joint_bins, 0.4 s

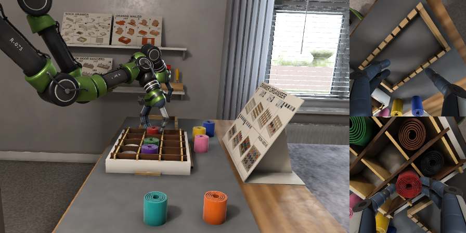R joints -47 35 70 -40 -96 -106, 542 166 83, 0 0 -100, -82 58 0, 48, tips 0 -32 145, 12 33 147, -12 33 147. L joints 24 19 105 -12 -86 -164, 557 455 136, 0 0 -100, 73 68 0, 72, tips 0 45 146, 12 -44 147, -12 -44 147. Torso joints 602. Base. Camera 607 -985 415, 1 97 -24, 100 0 4

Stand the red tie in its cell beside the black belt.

128 128 128 128 128 128 111 128 111 131 128 143 130 128 143 130 128 128 128 128 128 128 147 128 128 128 128 128 128 128 128 128 128 128 128 128
